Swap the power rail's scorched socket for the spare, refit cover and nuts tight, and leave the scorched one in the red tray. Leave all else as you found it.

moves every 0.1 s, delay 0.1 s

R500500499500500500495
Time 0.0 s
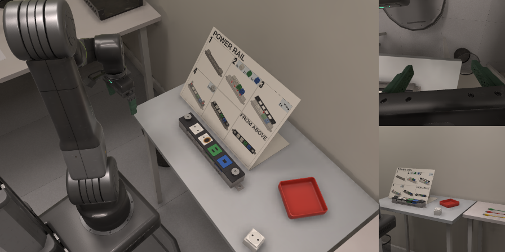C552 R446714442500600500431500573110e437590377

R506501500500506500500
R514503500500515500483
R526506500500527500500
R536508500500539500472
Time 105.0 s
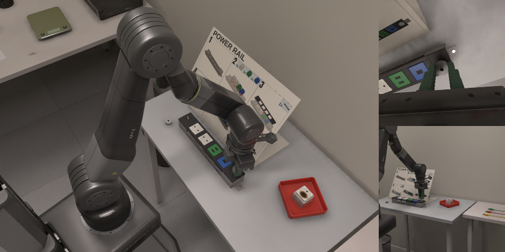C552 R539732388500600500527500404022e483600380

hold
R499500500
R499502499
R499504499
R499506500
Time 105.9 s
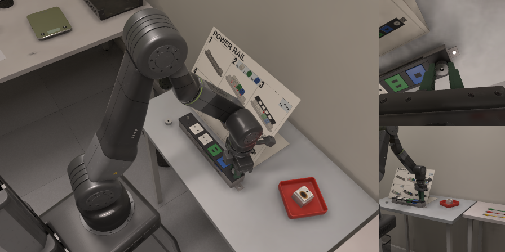C552 R539735388500600500524500403022e485601381

R500500500500533500500
R500500500500547500500
R500500500500553500500
R500500500500553500500
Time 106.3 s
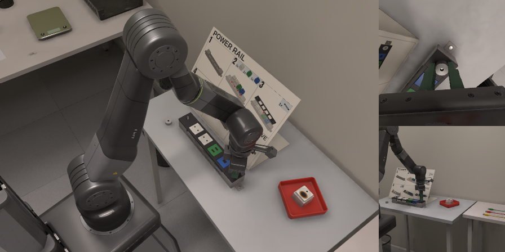C552 R539735388500600500471500404022e485601381

R500500500500553500500
R500500500500554500500
R500500500500554500500
R500500500500553500500
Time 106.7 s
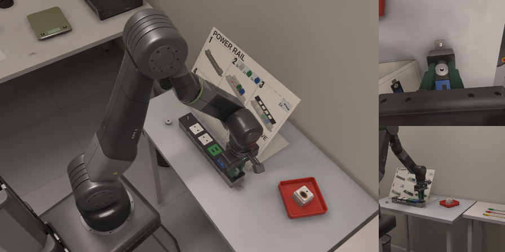C552 R539735388500600500411500454022e485601381

R500500499500553500500
R500500499500554500500
R499500499500554500500
R499500499500554500500
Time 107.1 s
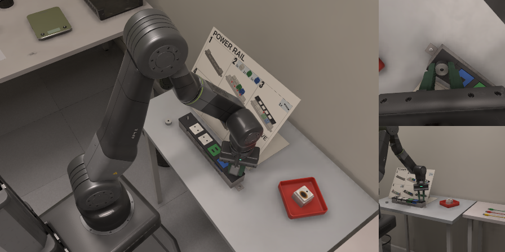C552 R539735388500600500409500541022e485601381

R499500500500554500500
R499500500500554500500
R499500500500553500500
R499500500500553500500
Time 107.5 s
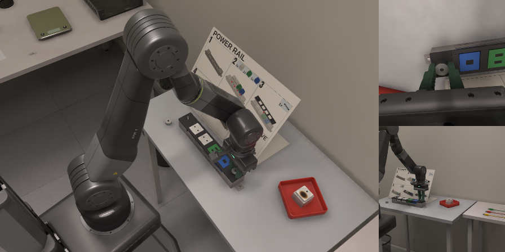C552 R539735388500600500457500590022e485601381

R499500500500554500500
R499500500500554500500
R499500500500554500500
R499500500500554500500
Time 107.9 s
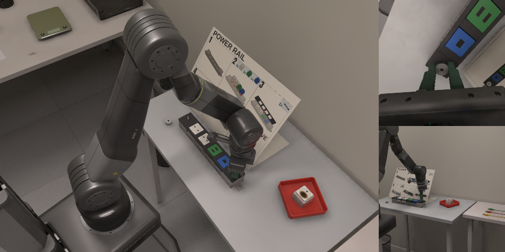C552 R539735388500600500545500590022e485601381

R499500500500553500500
R499500500500553500500
R499500500500554500500
R499500500500554500500
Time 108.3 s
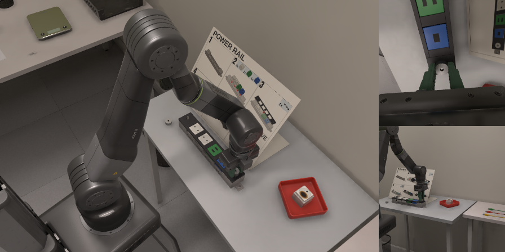C552 R539735387500600500592500540022e485601381

R499500500500554500500
R499500500500553500500
R499500500500553500500
R500500500500552500500
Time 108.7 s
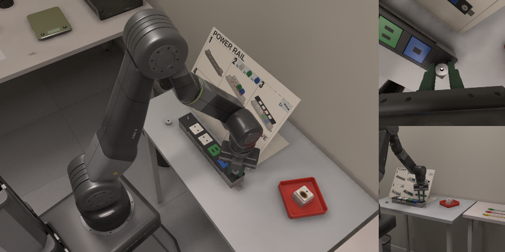C552 R539735387500600500588500453022e485601381

R500500500500543500500
R500500500500531500500
R500500500500517500500
hold
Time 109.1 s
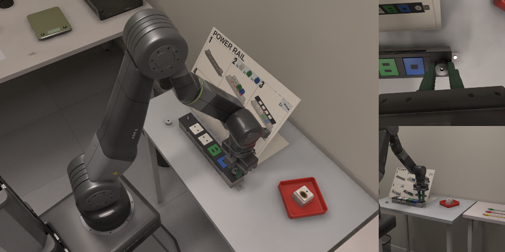C552 R539736388500600500558500418022e485601381

hold
R500500500500498500514
hold
R500500500500498500500
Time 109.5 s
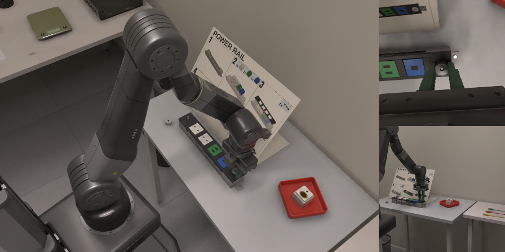C552 R539736388500600500557500418022e485601381

R500500500500497500500
R499499500500491500500
R499498500500483500500
R499499500500468500500
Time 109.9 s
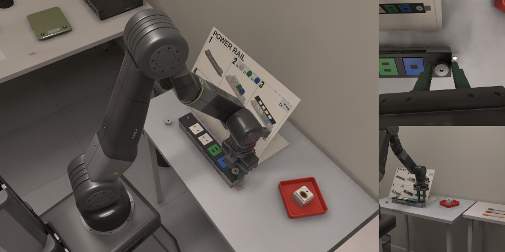C552 R539735388500600500565500424036e486601381

R499499500500455500500
R499499500500449500500
R499499500500447500500
R499500500500447500500
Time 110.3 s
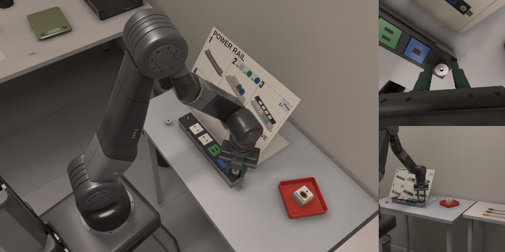C552 R539735388500600500598500480036e485601381

R499500500501447500500
R499499500500447500500
R499499499500448500500
R499500500500448500500
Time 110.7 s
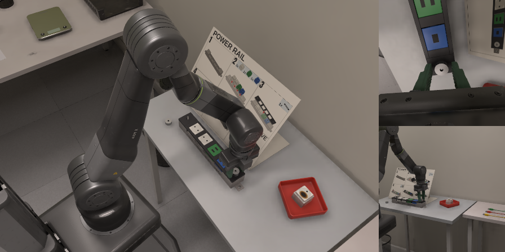C552 R539735388500600500583500555036e485601381

R500500500500447500500
R499499500500447500500
R499499499500447500500
R499499499500447500500
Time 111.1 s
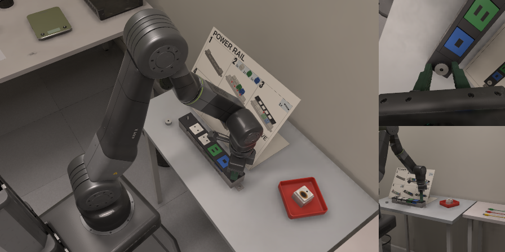C552 R539735388500600500519500598036e485601381

R499500500500448500500
R499500500500448500500
R499499500500447500500
R499499500500447500500
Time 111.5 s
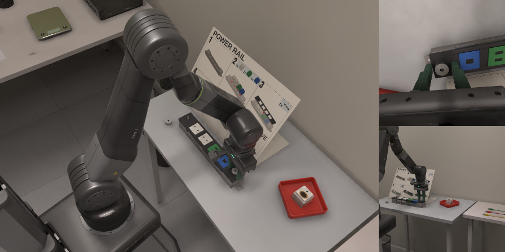C552 R539735388500600500444500583036e485601381

R499499500500447499500
R499500500500448499500
R499499500500448500500
R500499500500447500500
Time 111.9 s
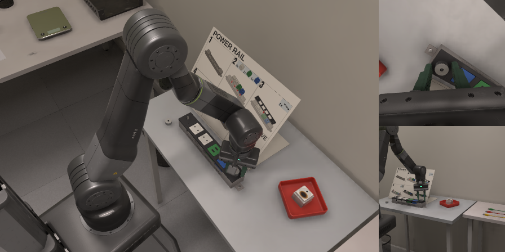C552 R539735388500600500402500519036e485601381

R500500500500447500500
R499500499500447500500
R499499500500447500500
R499499500500448499500
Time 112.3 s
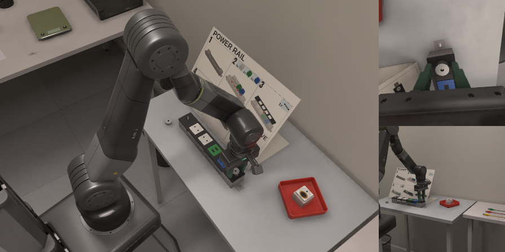C552 R539735388500600500417500444036e486601381

R499500500500450499500
R499500499500458500500
R499499500500469500464
R499499500500483500500
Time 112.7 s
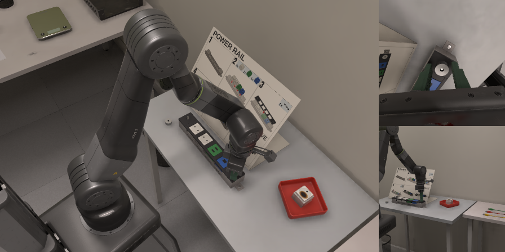C552 R539735388500600500471500404036e485601381

R499499500500493500500
hold
R499500500500501500500
R499500500500508500500
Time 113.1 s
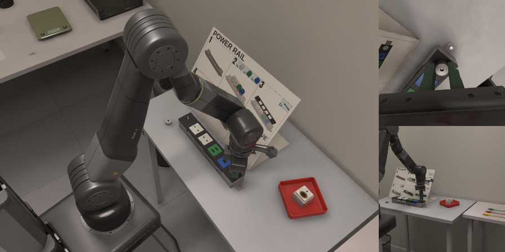C552 R539735388500600500481500402022e485601381

R499500500500517500500
R499501500500532500500
R499501500500546500500
R499501500500552500500
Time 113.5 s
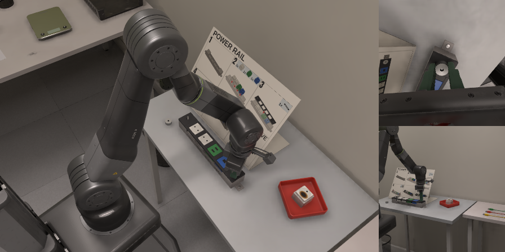C552 R539735388500600500448500414022e485601381

R499501500500553500500
R499500500500553500500
R499500500500554500500
R499500500500553500500
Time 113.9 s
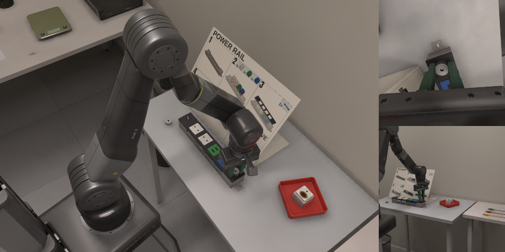C552 R539735388500600500403500476022e485601381

R499500500500553500500
R499500500500553500500
R499500500500553500500
R500500500500553500500
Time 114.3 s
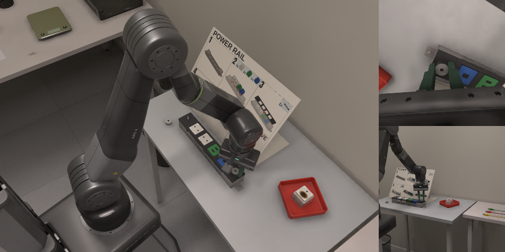C552 R539735388500600500415500553022e485601381

R500500500500553500500
R500500500500553500500
R500500500500553500500
R500500500500553500500
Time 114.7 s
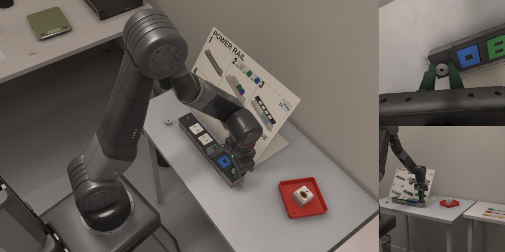C552 R539735388500600500478500598022e485601381

R500500500500553500500
R500500500500553500500
R500500500500553500500
R500500500500553500500
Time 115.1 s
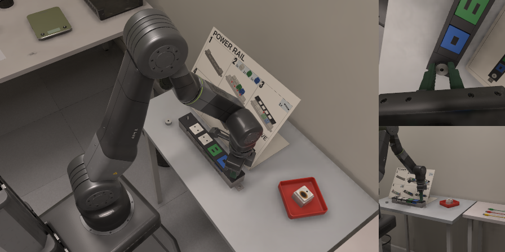C552 R539735388500600500554500584022e485601381

R500500500500553500500
R500500500500553500500
R500500500500553500500
R499500500500553500500
